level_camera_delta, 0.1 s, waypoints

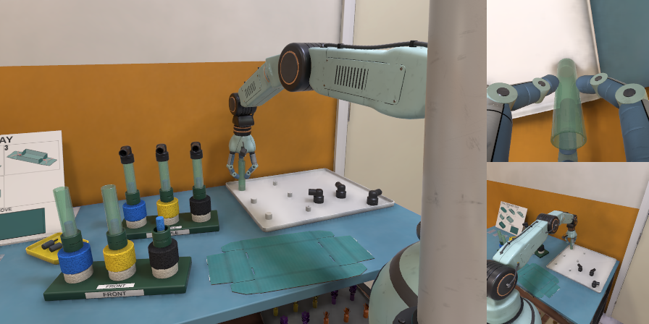R -17 341 1014, -5 99 9, -89 -9 45, 21, tips 0 -19 146, 16 9 146, -16 9 146. Base. Camera 406, -1 28 96, 100 3 0

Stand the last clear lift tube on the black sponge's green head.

R500490500500500500484t500521489i476486484m525485483 B500501500
